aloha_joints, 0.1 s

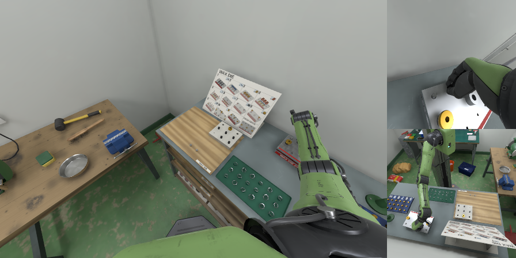R joints 29 47 52 -83 84, 439 -676 67, 1 -6 -100, -30 -95 5, 3, tips 14 38 124, 24 55 125, 5 57 125, -10 43 56. Torso joints 775. Base. Camera 126 -12 675, 63 -10 -77, -15 -99 0
[0.503, 0.813, 0.903, -1.446, 1.459, 0.03, 0.014, 0.038, 0.124, 0.024, 0.055, 0.125, 0.005, 0.057, 0.125, -0.010, 0.043, 0.056, 0.775, 0.000, 0.000, 0.000]

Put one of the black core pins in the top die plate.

[0.503, 0.812, 0.903, -1.446, 1.459, 0.00, 0.014, 0.040, 0.123, 0.023, 0.053, 0.125, 0.005, 0.055, 0.124, -0.010, 0.042, 0.056, 0.775, 0.000, 0.000, 0.000]
